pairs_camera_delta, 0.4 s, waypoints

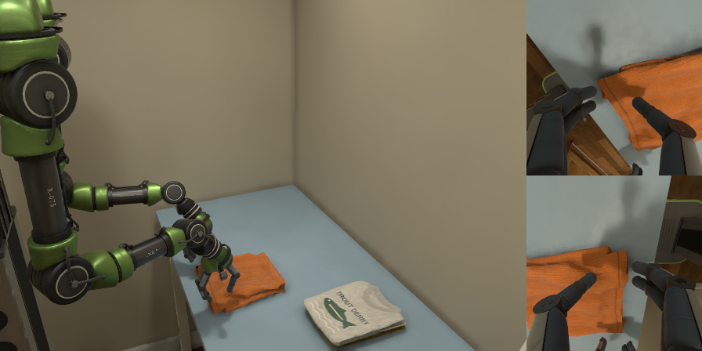R -129 336 1336, 0 89 45, -91 20 -37, 49, tips 0 -34 146, 12 33 147, -12 33 147. L -200 265 1510, 6 94 34, 98 0 -18, 50, tips 0 34 145, 12 -32 146, -12 -33 146. Base. Camera 1693, -3 -92 -39

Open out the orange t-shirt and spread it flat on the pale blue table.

R: position x=+0 y=+16 z=+7 grip=+1 thumb thumb_x=+0 thumb_y=+0 thumb_z=+0 | L: position x=+0 y=+17 z=+7 grip=+1 thumb thumb_x=+0 thumb_y=+0 thumb_z=+0 index index_x=+0 index_y=+0 index_z=+0 middle middle_x=+0 middle_y=+0 middle_z=+0 | base forward=+0 left=+0 turn_left=+0.0
